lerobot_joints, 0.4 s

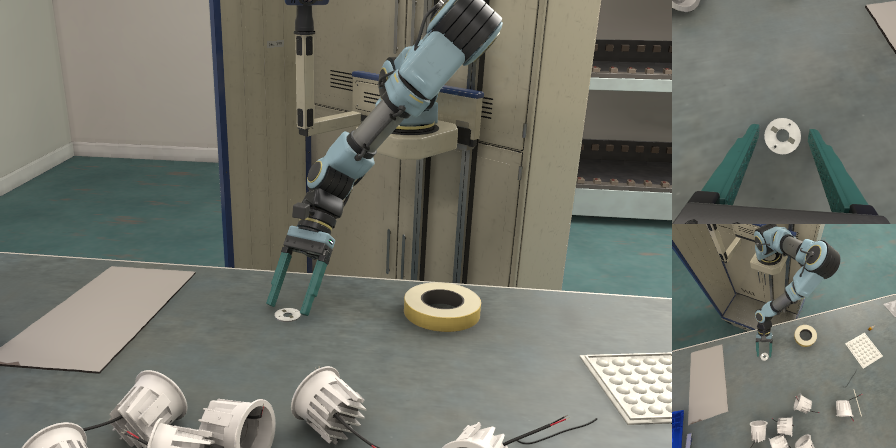R joints 31 63 -45 130 152 48 56, 330 -628 781, 20 -60 -78, -95 -31 0, 59. Torso joints 670. Camera 1192 -1329 1370, -68 64 -37, 69 73 0
{"j1.pos": 31.4, "j2.pos": 62.9, "j3.pos": -44.9, "j4.pos": 130.4, "j5.pos": 151.8, "j6.pos": 48.4, "j7.pos": 56.4, "grip.pos": 74, "t1.pos": 670.4}

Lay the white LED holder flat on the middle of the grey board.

{"j1.pos": 31.8, "j2.pos": 64.1, "j3.pos": -44.4, "j4.pos": 129.4, "j5.pos": 152.5, "j6.pos": 48.7, "j7.pos": 56.4, "grip.pos": 74, "t1.pos": 670.4}
